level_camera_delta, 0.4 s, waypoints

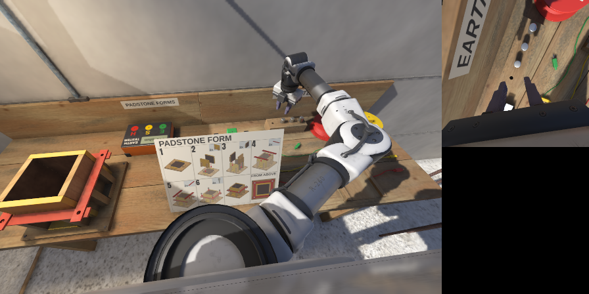R 290 490 593, 13 98 12, 68 0 -73, 36. Base. Camera 647, 0 80 60, 100 0 0

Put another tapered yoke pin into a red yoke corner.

R521527507501506499500
